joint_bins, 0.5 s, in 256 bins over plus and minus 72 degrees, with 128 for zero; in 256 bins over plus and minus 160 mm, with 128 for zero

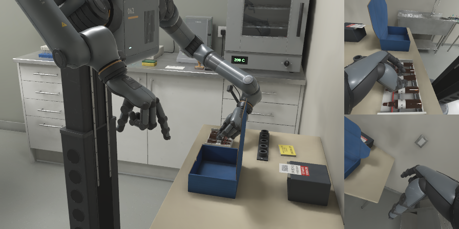R joints 37 144 -80 137 -55 6 163, 354 -388 281, 0 0 -100, 100 0 0, 71, tips 17 -13 122, 29 105 124, 6 44 75, -13 40 67. L joints 5 55 -30 97 102 -72 -39, 346 225 32, -58 -24 -78, -45 89 6, 10, tips 16 -28 123, 25 -64 125, 6 -45 63, -14 -42 57. Torso joints 849. Base. Camera 757 -1067 613, -41 85 -35, 90 44 1

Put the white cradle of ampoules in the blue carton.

129 128 127 128 128 128 127 187 128 128 128 128 128 128 128 128 128 128 128 128 117 140 136 150 124 140 147 105 132 134 127 129 122 127 128 130 135 128 130 134 128 128 128 128
